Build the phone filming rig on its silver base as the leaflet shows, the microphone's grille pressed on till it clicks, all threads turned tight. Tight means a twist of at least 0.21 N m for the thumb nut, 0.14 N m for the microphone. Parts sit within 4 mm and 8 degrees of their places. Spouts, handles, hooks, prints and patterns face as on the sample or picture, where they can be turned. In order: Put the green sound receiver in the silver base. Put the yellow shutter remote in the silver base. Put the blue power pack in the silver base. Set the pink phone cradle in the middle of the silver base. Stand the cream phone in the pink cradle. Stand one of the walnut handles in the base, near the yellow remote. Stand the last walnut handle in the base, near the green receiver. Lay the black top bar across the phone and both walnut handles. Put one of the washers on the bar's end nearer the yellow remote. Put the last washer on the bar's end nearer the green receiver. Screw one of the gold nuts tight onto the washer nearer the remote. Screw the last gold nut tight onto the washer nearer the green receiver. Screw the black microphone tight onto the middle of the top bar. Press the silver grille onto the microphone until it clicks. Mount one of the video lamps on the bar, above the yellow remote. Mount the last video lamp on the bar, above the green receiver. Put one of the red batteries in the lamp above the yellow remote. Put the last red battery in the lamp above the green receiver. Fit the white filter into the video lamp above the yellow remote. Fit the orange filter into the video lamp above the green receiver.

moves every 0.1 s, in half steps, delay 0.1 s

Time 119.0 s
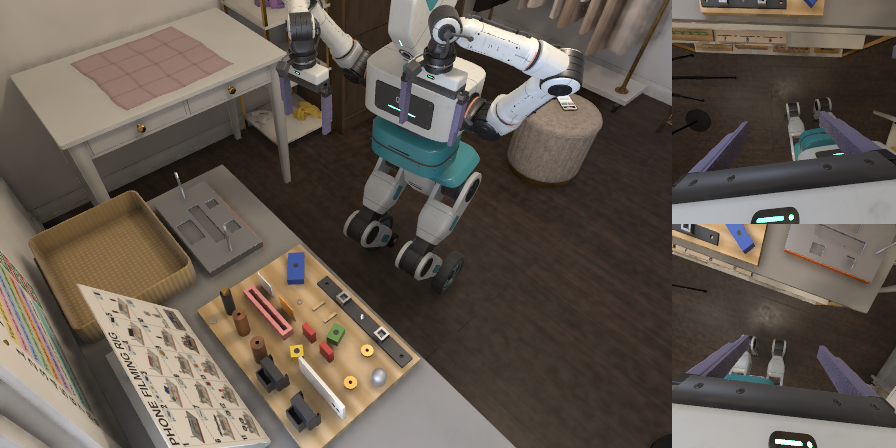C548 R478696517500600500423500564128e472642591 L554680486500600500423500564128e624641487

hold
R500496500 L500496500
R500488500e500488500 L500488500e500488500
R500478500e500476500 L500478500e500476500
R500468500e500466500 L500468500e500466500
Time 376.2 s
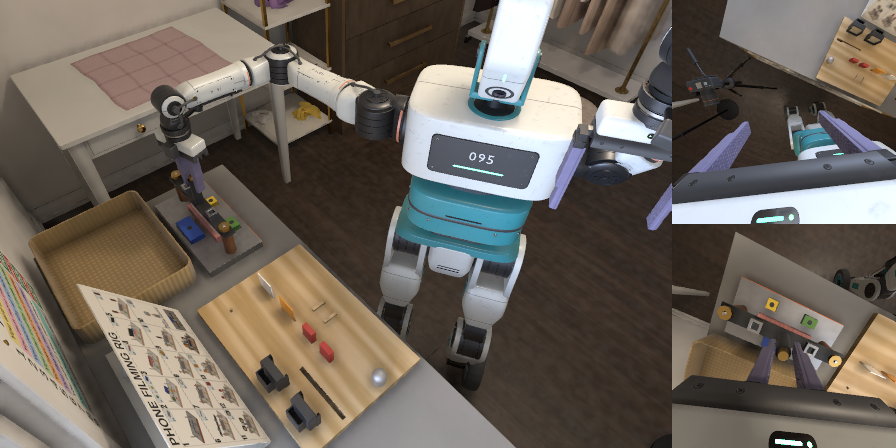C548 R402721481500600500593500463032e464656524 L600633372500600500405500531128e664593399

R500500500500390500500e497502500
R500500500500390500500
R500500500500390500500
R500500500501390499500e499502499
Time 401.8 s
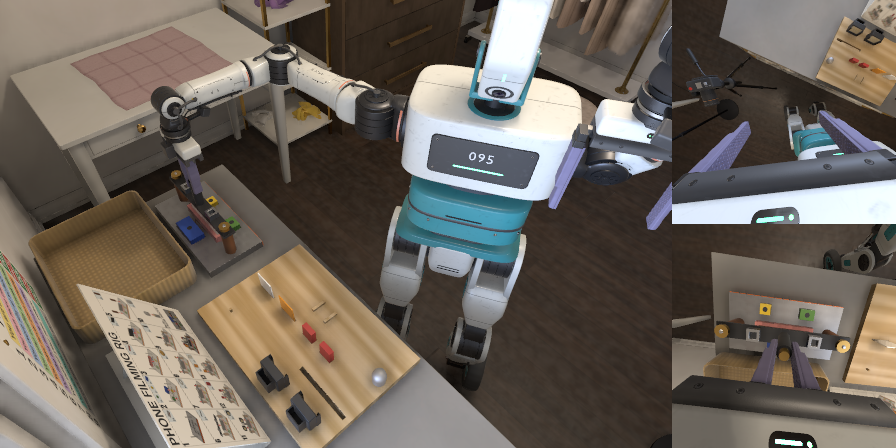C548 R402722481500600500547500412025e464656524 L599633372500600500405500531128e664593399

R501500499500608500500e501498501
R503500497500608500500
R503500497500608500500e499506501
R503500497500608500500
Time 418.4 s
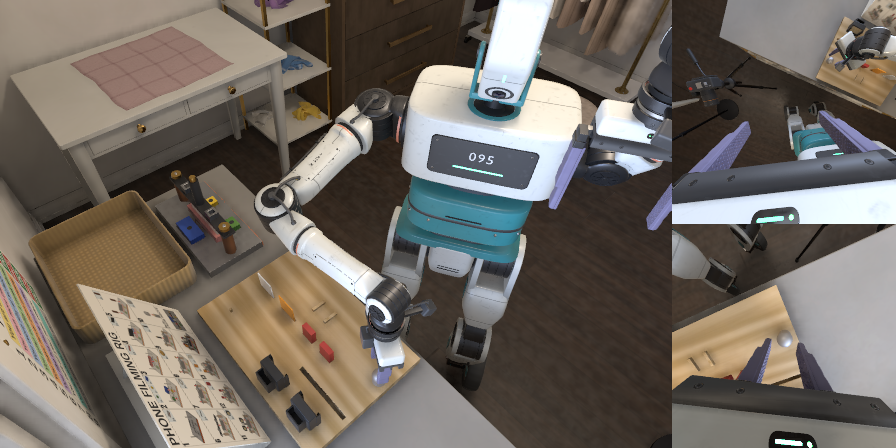C548 R522744362500600500517500401047e469675416 L600633372500600500405500531128e664593399

hold
hold
R494500497
R489500494
R487500493
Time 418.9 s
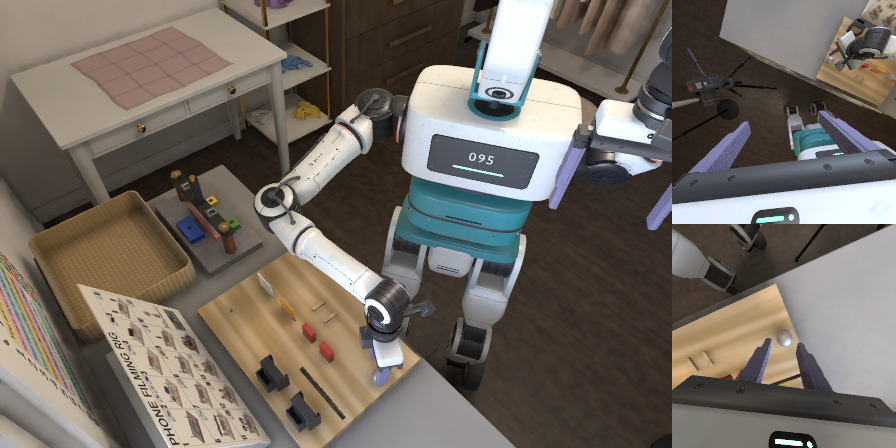C548 R520744361500600500517500401047e469675416 L600633372500600500405500531128e664593399

R489498494
R493498496
hold
hold
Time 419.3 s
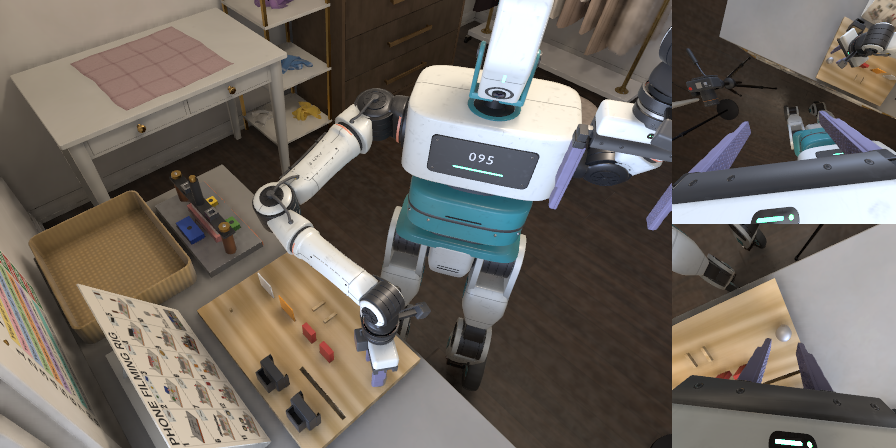C548 R519744360500600500517500401047e468674416 L600633372500600500405500531128e664593399

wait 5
R503502500
hold
R500500500
hold
R500502500
R506512500
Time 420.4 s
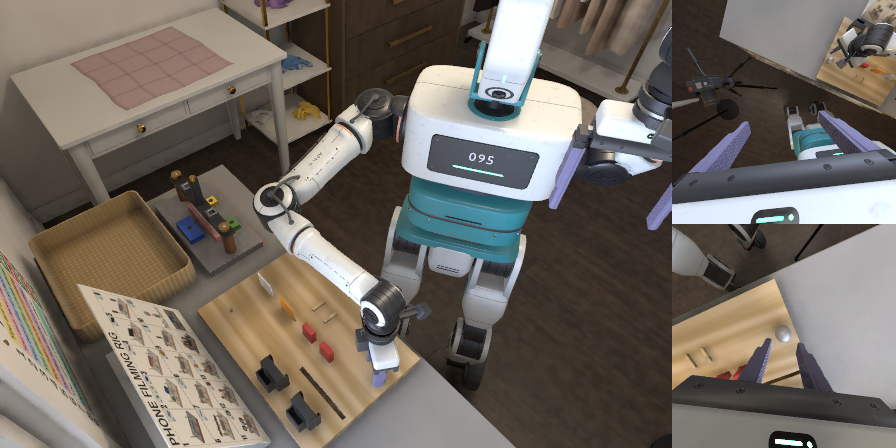C548 R519744360500600500517500401047e469675416 L600633372500600500405500531128e664593399

R511524500500498500500
R510530502
R507530502
R503530500
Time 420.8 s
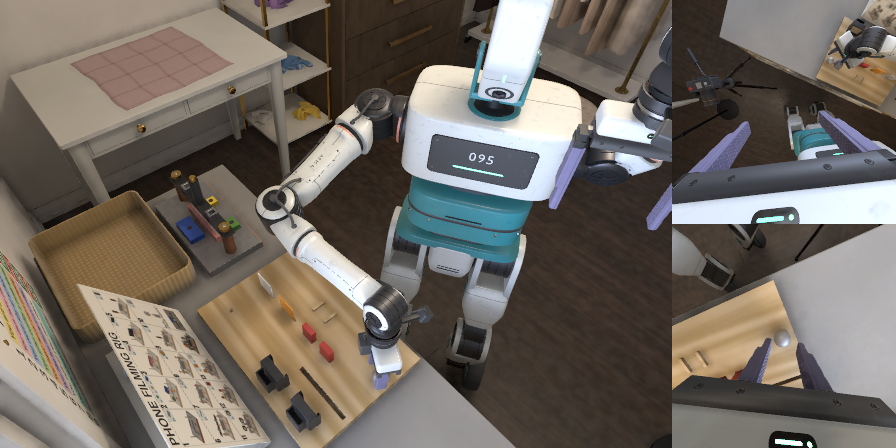C548 R521749361500600500518500402047e470677416 L600633372500600500405500531128e664593399

R500528500
R500526500
R500524500
R500514500
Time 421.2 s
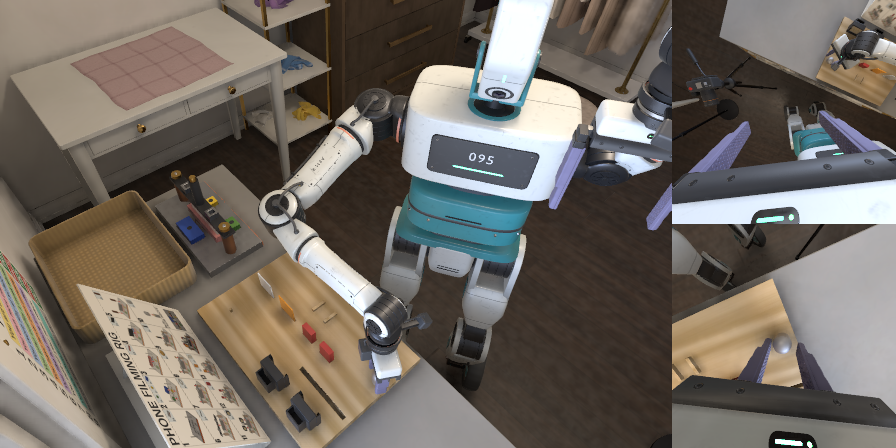C548 R521755360500600500518500402047e471680416 L600633372500600500405500531128e664593399

hold
hold
R500500500500500500479
hold
hold
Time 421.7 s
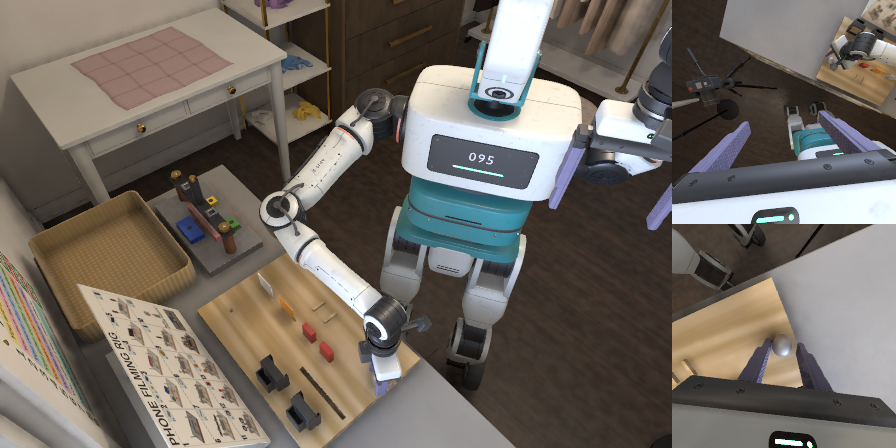C548 R521757360500600500518500402047e471680416 L600633372500600500405500531128e664593399

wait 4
R500500500500500500490
hold
hold
R500486500
R497470503
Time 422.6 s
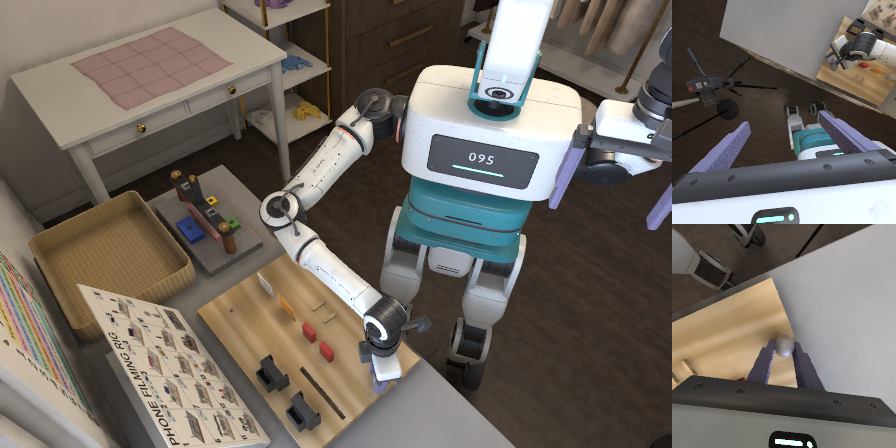C548 R521756361500600500518500402033e471680416 L600633372500600500405500531128e664593399

R489448511
R477434522
R458440543e454464536
R438456563
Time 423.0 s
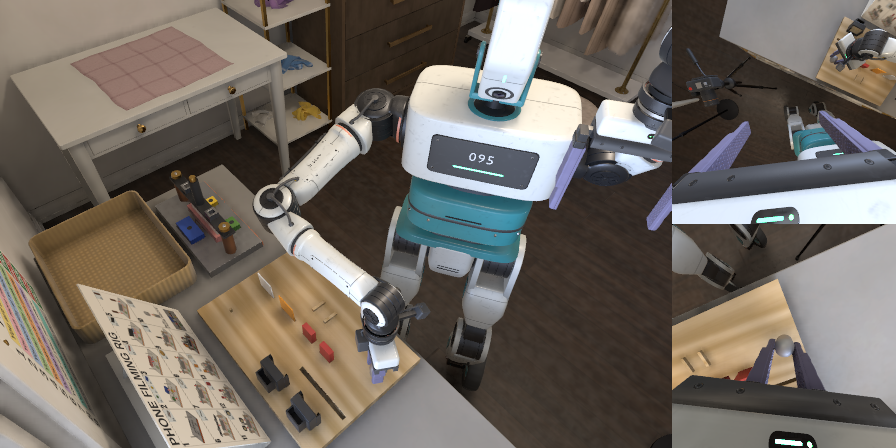C548 R517744364500600499518499402033e464674421 L600633372500600500405500531128e664593399

R428466573
R428470575
R428470575
R428472575
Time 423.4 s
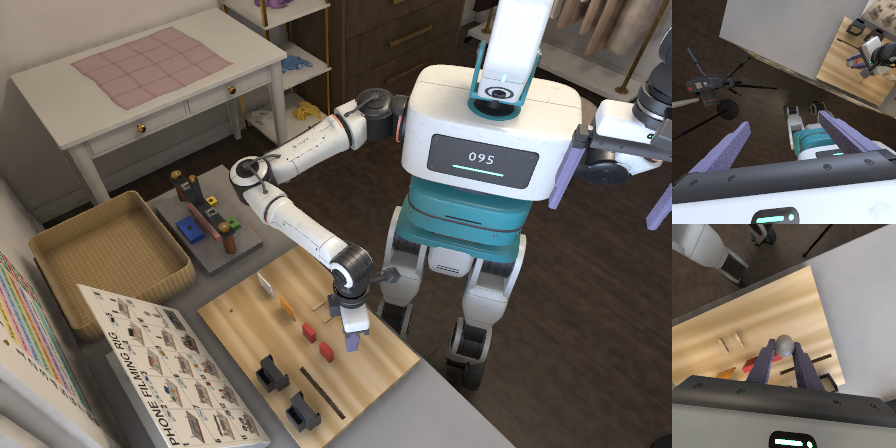C548 R502737380500600499518499402033e451669440 L600633372500600500405500531128e664593399

R427472574
R427470574
R427470574
R428472575
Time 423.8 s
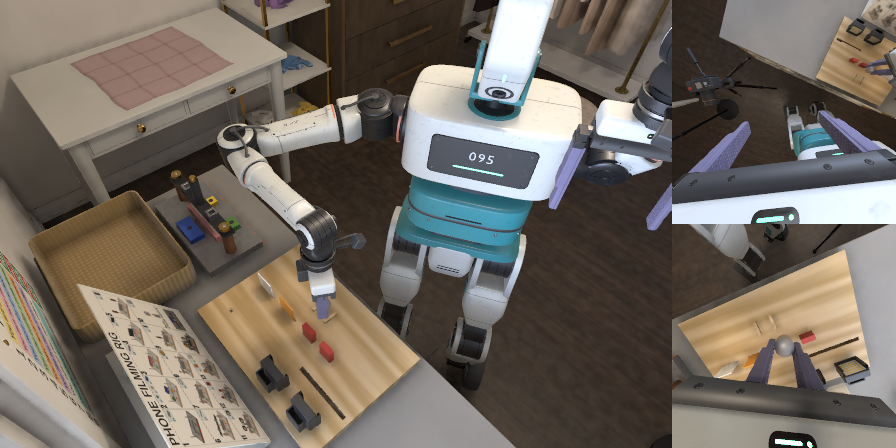C548 R486730396500600499518499402033e444663463 L600633372500600500405500531128e664593399

R428472575
R427470574
R428470573
R430472574
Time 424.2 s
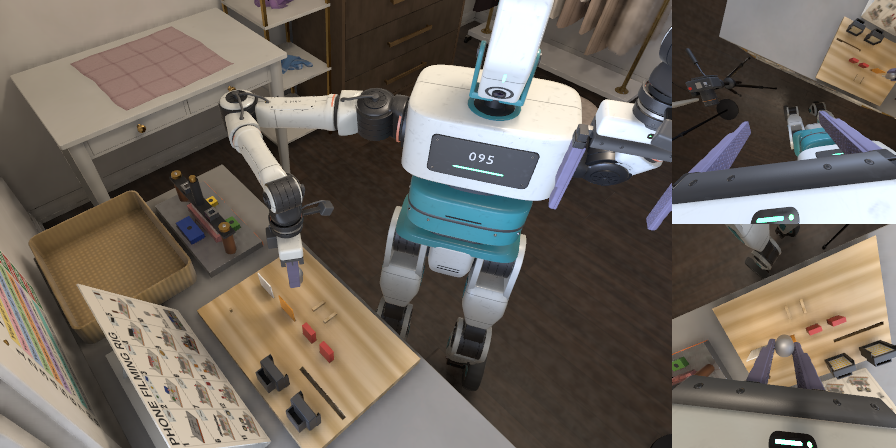C548 R472725411500600499518499402033e444659481 L600633372500600500405500531128e664593399

R427470574
R427470574
R427472574e534486575
R427472574e536494568
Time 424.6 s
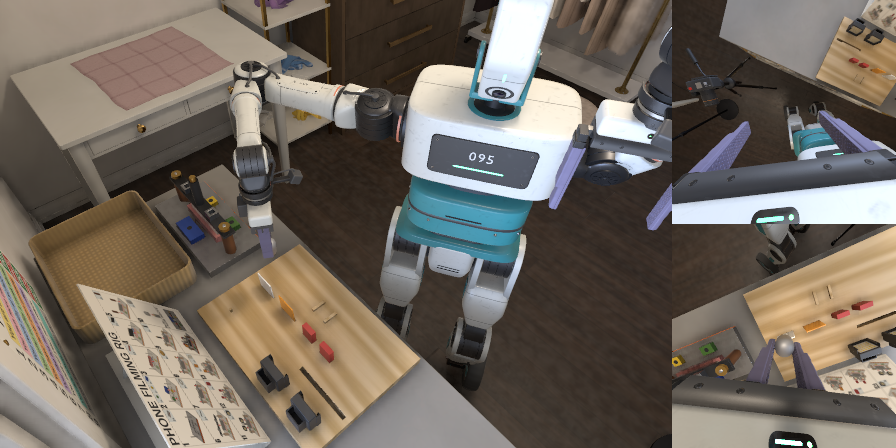C548 R454717429500600499518499402033e452653507 L600633372500600500405500531128e664593399

R428470575
R428470575
R427470574
R427472574
